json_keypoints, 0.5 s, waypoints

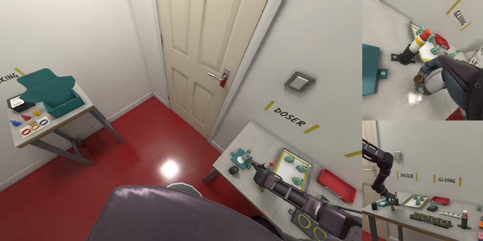R 341 -378 46, -1 0 -100, 38 -92 0, 18, tips 12 23 104, 20 54 105, 5 53 104, -8 36 47, -18 35 43. Base. Camera 117 18 786, 52 17 -84, 30 -95 0
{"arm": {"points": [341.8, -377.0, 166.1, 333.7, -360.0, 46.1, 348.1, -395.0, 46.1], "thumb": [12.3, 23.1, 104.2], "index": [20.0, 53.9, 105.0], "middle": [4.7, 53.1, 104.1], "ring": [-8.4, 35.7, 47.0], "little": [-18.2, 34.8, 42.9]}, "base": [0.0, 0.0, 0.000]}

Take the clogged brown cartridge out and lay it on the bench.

{"arm": {"points": [350.6, -372.9, 137.6, 345.8, -362.7, 17.6, 354.5, -383.8, 17.7], "thumb": [13.6, 35.5, 101.0], "index": [19.3, 47.5, 103.0], "middle": [4.6, 48.5, 102.7], "ring": [-8.4, 35.9, 46.8], "little": [-17.8, 34.5, 43.2]}, "base": [0.0, -0.1, 0.000]}
